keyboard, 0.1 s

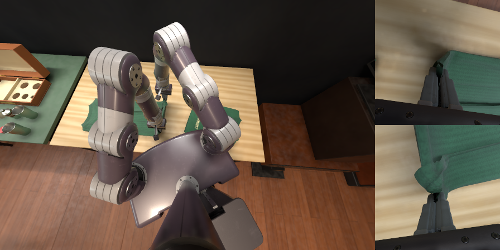R -149 720 468, -9 100 1, -99 -9 8, 4. L -171 720 247, -8 100 2, -99 -9 8, 7. Base. Camera 836, 0 94 35, 100 0 0

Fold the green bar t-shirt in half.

R> a5 r9 x4 L> a5 r9 s1 x1
